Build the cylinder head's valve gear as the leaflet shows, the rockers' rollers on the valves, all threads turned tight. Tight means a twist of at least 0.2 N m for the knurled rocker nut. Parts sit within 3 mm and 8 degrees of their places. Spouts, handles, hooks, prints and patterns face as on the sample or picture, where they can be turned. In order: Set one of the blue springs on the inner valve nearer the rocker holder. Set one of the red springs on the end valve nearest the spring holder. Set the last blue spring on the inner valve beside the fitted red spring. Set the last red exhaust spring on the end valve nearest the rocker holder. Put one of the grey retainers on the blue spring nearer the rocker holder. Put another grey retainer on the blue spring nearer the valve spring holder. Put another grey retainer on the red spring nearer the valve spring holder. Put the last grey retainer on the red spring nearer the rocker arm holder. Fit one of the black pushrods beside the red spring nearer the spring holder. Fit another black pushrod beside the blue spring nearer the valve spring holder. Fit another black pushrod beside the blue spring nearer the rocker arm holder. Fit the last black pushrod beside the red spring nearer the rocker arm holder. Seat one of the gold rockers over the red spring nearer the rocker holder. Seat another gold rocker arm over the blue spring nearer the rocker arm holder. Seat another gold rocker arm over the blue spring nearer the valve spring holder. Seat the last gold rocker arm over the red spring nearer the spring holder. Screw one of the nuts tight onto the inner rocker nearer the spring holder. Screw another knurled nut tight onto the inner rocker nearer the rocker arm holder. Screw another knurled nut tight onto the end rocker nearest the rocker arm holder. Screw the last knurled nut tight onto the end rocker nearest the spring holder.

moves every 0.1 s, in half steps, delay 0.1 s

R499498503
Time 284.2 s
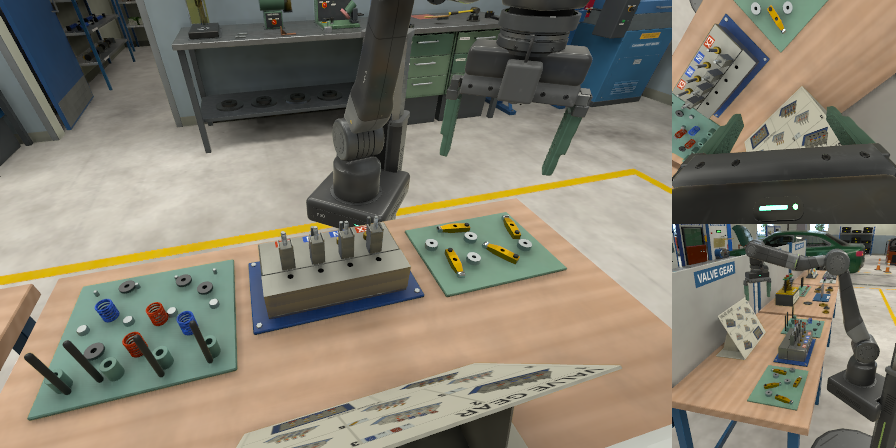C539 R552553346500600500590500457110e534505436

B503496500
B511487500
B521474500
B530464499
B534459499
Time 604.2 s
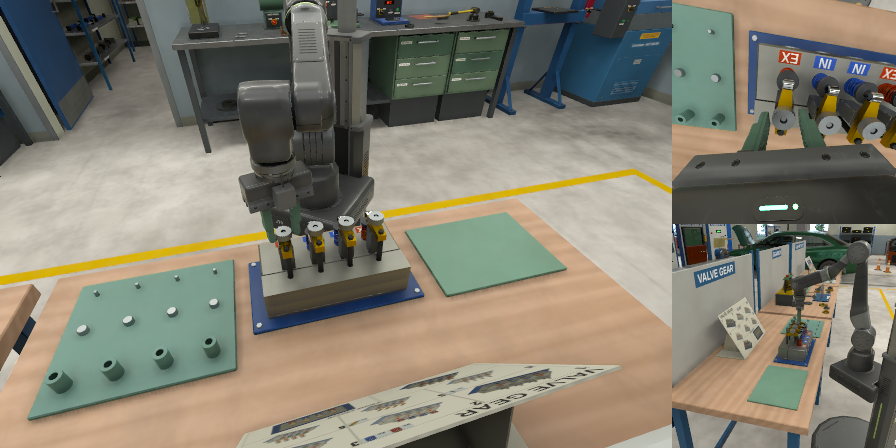C539 R478602369500600500583500556037e488497448

R501500502500378500500
R501500502500378500500
R498500501500380500500
R498498501500380500500
R500498500500378500500
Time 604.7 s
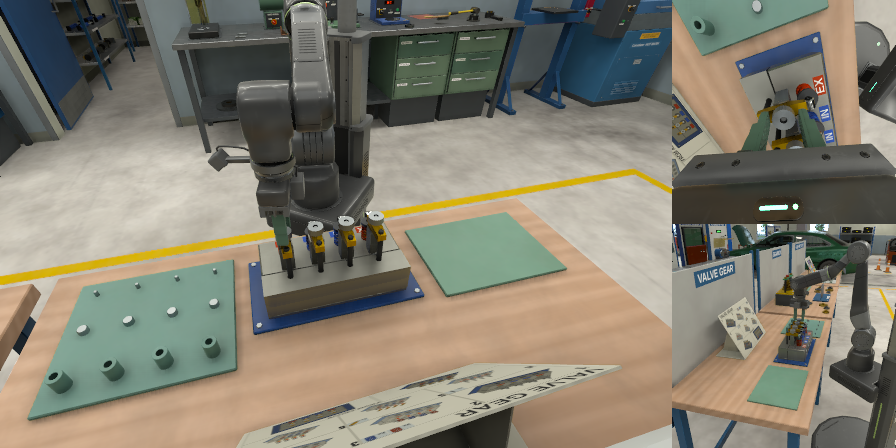C539 R478602369500600500486500599037e488497448

R501500502500378500500
R499500503500378500500
R499500503500384500463
R498498501500414500500
R500498500500450500500
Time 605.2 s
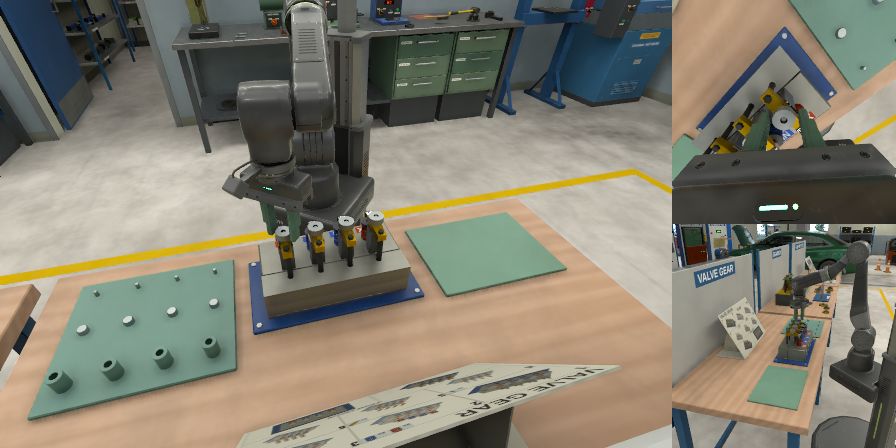C539 R478602369500600500405500532037e488497448

R501500502499478498500
R501500502500492500500
hold
hold
hold
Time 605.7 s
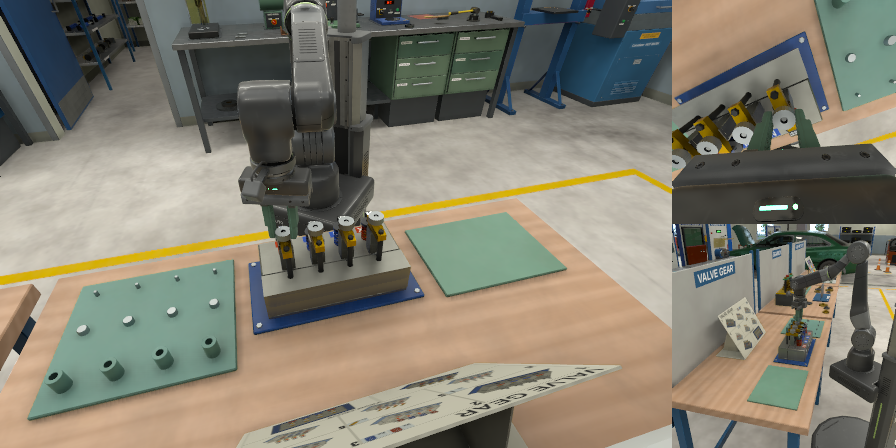C539 R478602369500600500400500508028e488497448

hold
R499500503500548500500
R499500503500596500500
R501500502500614500500
R501500502500616500500
R501500502500616500500
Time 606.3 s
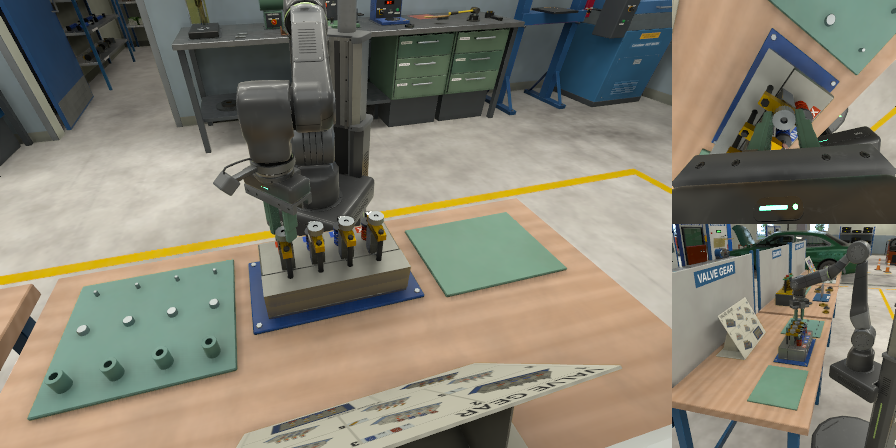C539 R478602369500600501426500568028e488497448

R501500502500616500500
R501500502500616500500
R501500502500616500500
R501500502500616500500
R501500502500616500500
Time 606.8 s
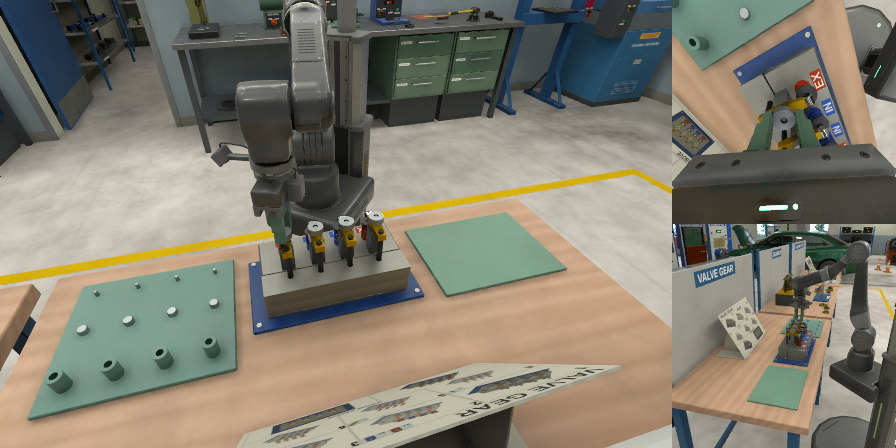C539 R478602369501600500525500597028e488497448

R501500502500616500500
R501500502500616500500
R501500502501616502500
R501500502501616502500
R501500502500616500500
